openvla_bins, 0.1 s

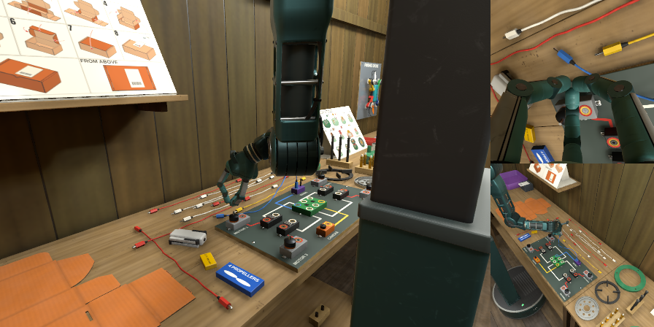R -43 116 833, -31 91 29, 95 32 -1, 3, tips 0 -11 150, 8 5 149, -8 5 149. Base. Camera 396, -3 -96 -27

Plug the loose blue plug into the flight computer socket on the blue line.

128 128 128 128 128 128 31 128 128 128 128 128 128 128 128 128 128 128 128
